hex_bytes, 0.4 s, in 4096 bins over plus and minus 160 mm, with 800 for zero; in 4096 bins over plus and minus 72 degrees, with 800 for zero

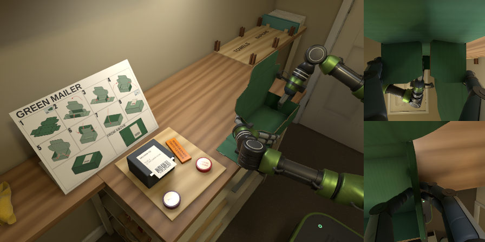R 456 675 850, -4 98 19, 69 -11 72, 10, tips 0 -29 143, 12 -2 145, -12 -2 145. L 299 667 686, 59 40 70, -73 -10 67, 126, tips 0 88 138, 12 -84 142, -12 -85 141. Base. Camera 720, 1 68 73, 100 -1 0

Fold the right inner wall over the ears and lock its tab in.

7547726298AB7A680298380074681180095C7F980098F806800800800800800800000800800800800800800800800800800800800
